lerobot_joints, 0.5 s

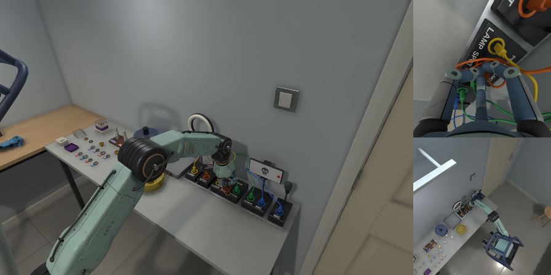R joints 7 35 71 0 51 -9, 633 -80 73, 21 -5 -98, 98 5 21, 2, tips 0 -3 142, 12 2 145, -11 3 144. Torso joints 177. Base. Camera -42 -449 818, 68 49 -54, 58 -82 -1
{"j1.pos": 6.6, "j2.pos": 34.8, "j3.pos": 70.6, "j4.pos": -0.3, "j5.pos": 51.2, "j6.pos": -8.6, "grip.pos": 2, "thumb_x.pos": 0.0, "thumb_y.pos": -3.4, "thumb_z.pos": 142.0, "index_x.pos": 11.9, "index_y.pos": 1.9, "index_z.pos": 145.1, "middle_x.pos": -11.5, "middle_y.pos": 3.4, "middle_z.pos": 144.5, "t1.pos": 176.8, "forward.pos": 0.0, "left.pos": 0.0, "turn_left.pos": 0.0}

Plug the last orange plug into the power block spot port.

{"j1.pos": 6.5, "j2.pos": 34.0, "j3.pos": 72.1, "j4.pos": -0.4, "j5.pos": 50.6, "j6.pos": -8.5, "grip.pos": 0, "thumb_x.pos": 0.0, "thumb_y.pos": 3.1, "thumb_z.pos": 137.9, "index_x.pos": -7.8, "index_y.pos": -4.8, "index_z.pos": 133.6, "middle_x.pos": 7.0, "middle_y.pos": -3.4, "middle_z.pos": 133.4, "t1.pos": 176.8, "forward.pos": 0.0, "left.pos": 0.2, "turn_left.pos": 0.0}
